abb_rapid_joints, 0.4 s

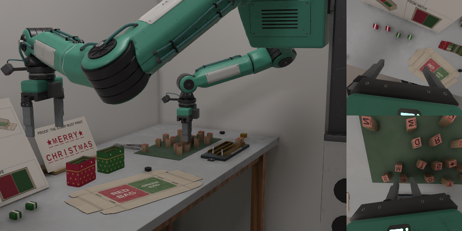R joints 13 52 -40 95 49 -74 27, 462 -398 56, 0 0 -100, 4 -100 0, 31. L joints 41 42 -46 94 56 -98 36, 594 303 233, 0 0 -100, 0 -100 0, 110. Torso joints 829. Base. Camera -117 1284 486, 35 -92 -19, -94 -35 -1
T_ROB_R: MoveAbsJ [12.7,51.7,-39.9,95.3,48.9,-74.4,27.0], vmax, fine, tool0;
T_ROB_R: g_MoveTo 30.6;
T_ROB_L: MoveAbsJ [41.1,41.9,-45.7,94.4,56.1,-98.1,36.0], vmax, fine, tool0;
T_ROB_L: g_MoveTo 110.0;
Set_torso [829.2];
Set_base [0.0,0.0,0.0];

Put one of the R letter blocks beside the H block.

T_ROB_R: MoveAbsJ [12.8,51.3,-39.9,94.8,48.6,-74.2,27.4], vmax, fine, tool0;
